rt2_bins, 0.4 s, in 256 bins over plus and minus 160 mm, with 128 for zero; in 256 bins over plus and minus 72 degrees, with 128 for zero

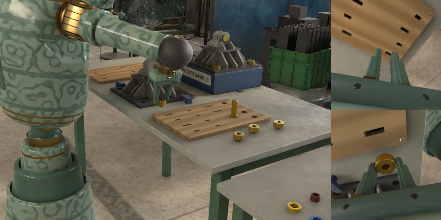R 375 -212 879, -1 25 -97, -100 0 1, 35. L 430 362 985, 0 1 -100, -96 -27 0, 18. Base. Camera -393 -1426 1376, 51 79 -35, 84 -54 2

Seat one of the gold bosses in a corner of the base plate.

0 124 202 127 128 128 128 255 128 128 128 128 128 128 214 128 128 128
